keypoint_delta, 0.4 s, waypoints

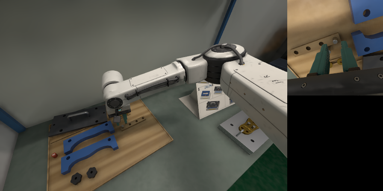R -108 464 329, 0 100 0, -94 0 -35, 27. Base. Head -35 42. Camera 540, 0 67 74, 100 0 0

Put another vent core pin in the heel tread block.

R500534500 B500500500 E501500
